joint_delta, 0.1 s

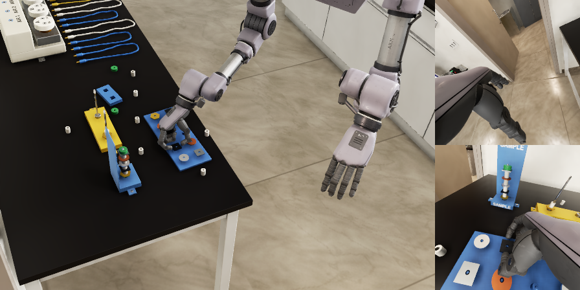R joints -14 -1 90 -6 -36 49, 412 -254 18, 20 39 -90, 80 -59 -8, 17, tips 15 24 108, 23 69 110, 5 44 74, -11 40 66, -27 38 59. L joints 13 7 122 7 -98 4, 494 296 315, 0 0 -100, -100 0 0, 96, tips 15 12 123, 26 -105 124, 5 -106 125, -16 -106 122, -40 -102 103. Torso joints 613. Base. Camera 1436 496 1285, -62 -36 -70, -55 83 5

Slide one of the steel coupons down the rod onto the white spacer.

R501500495499504501498t500501500i499495500m500500499r500500499l500500500 B500500500
